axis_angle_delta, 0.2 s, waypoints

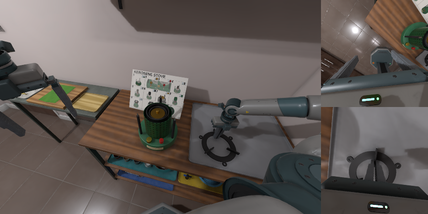R 386 -521 22, 0 0 -100, -41 -91 0, 6. L 483 204 396, 0 0 -100, 20 -98 0, 128. Base. Camera 131 -32 689, 67 -27 -70, -37 -93 0

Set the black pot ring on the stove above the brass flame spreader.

right position: 0.1 0.0 1.4; rotation: 0.80 0.60 -0.01 0.1; gripper: 0.0
left position: 0.0 0.0 0.0
base: 0.0 0.0 0.0
